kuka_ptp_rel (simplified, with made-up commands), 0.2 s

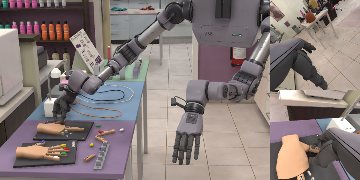R joints -9 50 84 18 -74 123, 368 -686 45, 33 3 -94, -37 -91 -16, 15, tips 15 25 125, 22 67 126, 5 43 74, -11 40 66, -27 38 60. L joints 33 -17 73 159 63 -168, 675 17 139, 14 -4 -99, -99 -11 -14, 96, tips 15 12 123, 26 -105 124, 5 -106 125, -16 -106 122, -40 -102 103. Torso joints 498. Base. Camera 1824 402 739, -86 -41 -30, -42 91 -2

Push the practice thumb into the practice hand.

R: PTP_REL {A1 0.51, A2 -1.36, A3 -0.91, A4 -1.48, A5 0.28, A6 -0.31}
R: GRIP(15.2)
R: SET_index({index_x 0.4, index_y -1.0, index_z -1.1})
L: PTP_REL {A1 -0.04, A2 0.03, A3 0.08, A4 0.02, A5 0.03, A6 -0.04}
